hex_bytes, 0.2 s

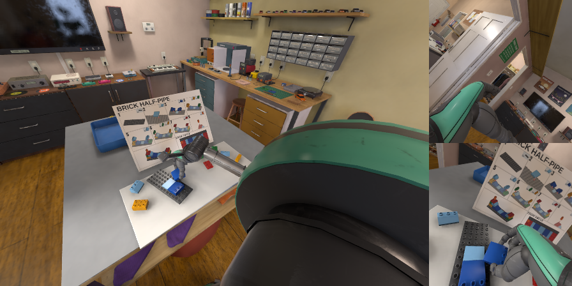R -132 500 433, -14 99 -8, -49 0 87, 27, tips 15 18 124, 16 75 125, 7 45 62, -10 42 56, -22 41 51. L -484 128 -273, -31 2 95, 93 22 30, 96, tips 15 12 123, 21 -106 124, 4 -106 125, -13 -107 122, -28 -104 102. Base. Head -51 36. Camera 553, 2 62 79, 100 -4 0

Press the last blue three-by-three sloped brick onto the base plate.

8058007FC8048017E9E18800800800800800800800800800800800800800800800800800800800800800000800800800800800800800800800800800800800800800800800800800800
